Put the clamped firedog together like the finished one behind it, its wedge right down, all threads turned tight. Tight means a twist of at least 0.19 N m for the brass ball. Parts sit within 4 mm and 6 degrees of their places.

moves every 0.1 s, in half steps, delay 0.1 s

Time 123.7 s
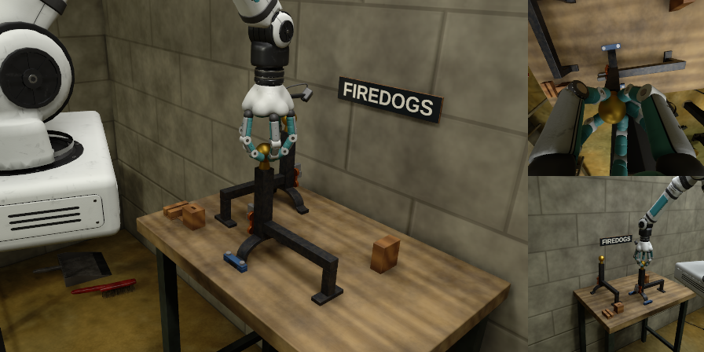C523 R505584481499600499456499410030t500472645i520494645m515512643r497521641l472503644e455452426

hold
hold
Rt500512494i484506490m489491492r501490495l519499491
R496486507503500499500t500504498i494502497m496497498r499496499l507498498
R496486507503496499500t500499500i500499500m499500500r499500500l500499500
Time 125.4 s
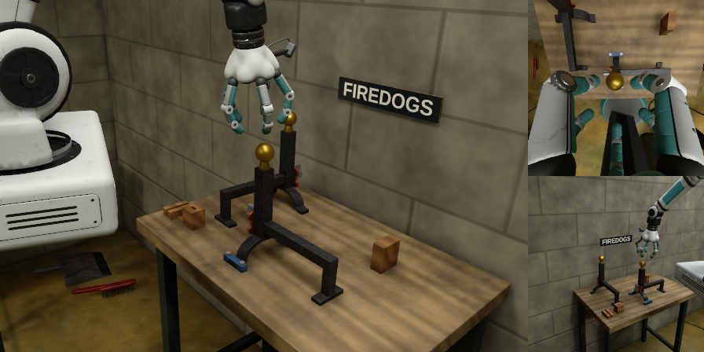C523 R500564478513598513473516405082t500449647i546485647m528538646r473539647l454486647e439441407

R498496496501498498500
Rr499500500
hold
hold
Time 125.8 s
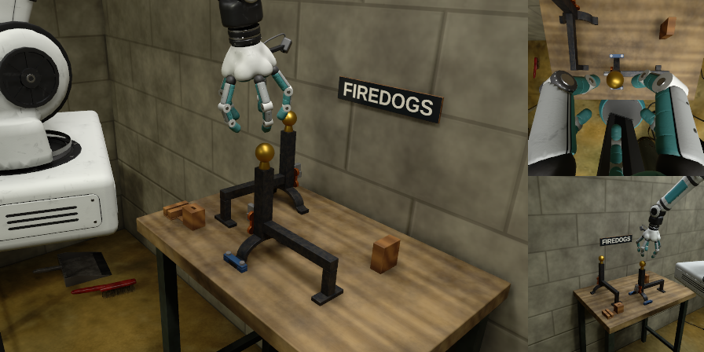C523 R499563477514598515475518405085t500449647i547485647m530540646r471541646l452485647e437441405

hold
hold
hold
hold
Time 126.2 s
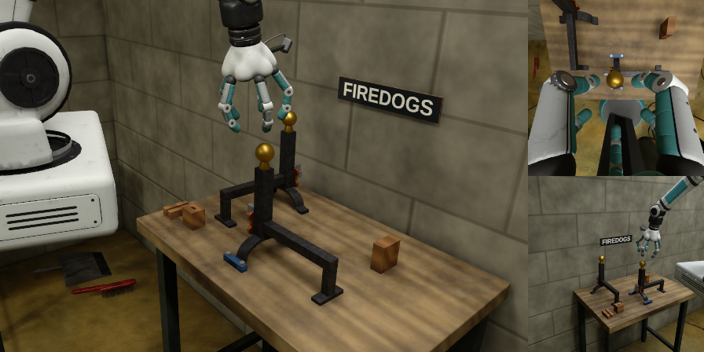C523 R499563477514598515475518405085t500449647i547485647m530540646r470541646l452485647e437441405

hold
hold
hold
hold
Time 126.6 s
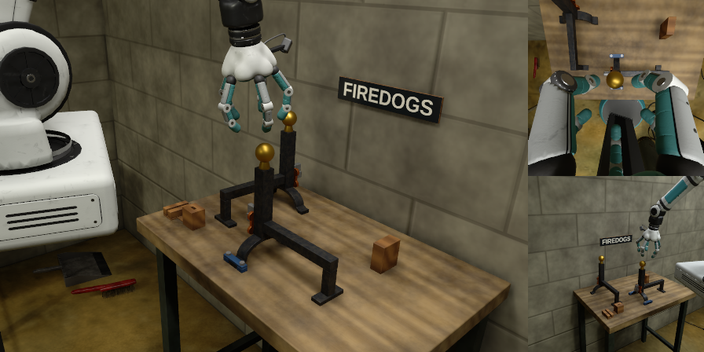C523 R499563477514598515475518405085t500449647i547485647m530540646r470541646l452485647e437441405

done
